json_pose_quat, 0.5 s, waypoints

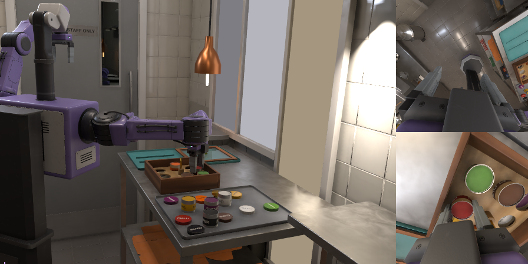R 464 -422 49, 0 0 -100, -98 20 0, 49. L 499 309 472, 0 0 -100, 0 -100 0, 94. Base. Camera -972 -954 561, 91 34 -22, 36 -93 4
{"right": {"position": [0.464, -0.422, 0.049], "rotation": [0.000, -0.634, 0.773, 0.000], "gripper": 0.049}, "left": {"position": [0.499, 0.309, 0.472], "rotation": [0.000, -1.000, 0.000, 0.000], "gripper": 0.094}, "base": [0.000, 0.000, 0.000]}

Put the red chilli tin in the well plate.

{"right": {"gripper": 0.064}}
